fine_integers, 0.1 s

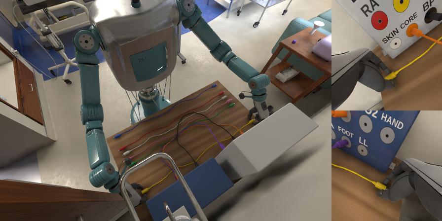R 638 -331 817, 0 33 -95, 100 0 0, 10, tips 15 29 125, 15 65 126, 6 43 74. L 638 341 816, 0 -9 -100, -100 -2 0, 10, tips 15 -29 124, 15 -65 126, 6 -43 74. Base. Camera 728 -239 1582, -45 24 -86, 51 86 -3
63775,-33097,81676,-20383,-20456,-3417,1008,1521,2905,12477,1549,6493,12559,621,4334,7434,63800,34116,81616,21943,-21561,955,1041,1548,-2870,12438,1520,-6477,12566,623,-4344,7400,0,0,0

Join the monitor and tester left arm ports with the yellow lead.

63762,-33127,81318,-20388,-20459,-3411,931,1505,2915,12478,1537,6466,12556,611,4342,7454,63811,34114,81344,21945,-21576,973,1051,1530,-2865,12435,1514,-6389,12560,631,-4294,7386,1,1,0
